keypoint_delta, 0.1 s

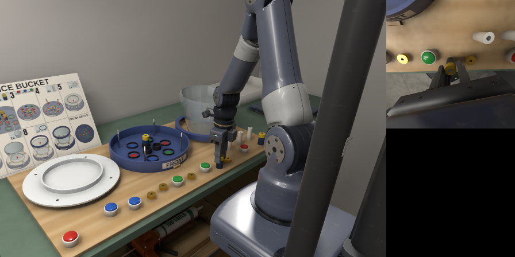R 119 529 904, 0 100 -1, 52 1 86, 31. Base. Camera 583, 2 42 91, 100 -4 0

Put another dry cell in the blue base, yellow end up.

R500500501517500527485500474 B500500500
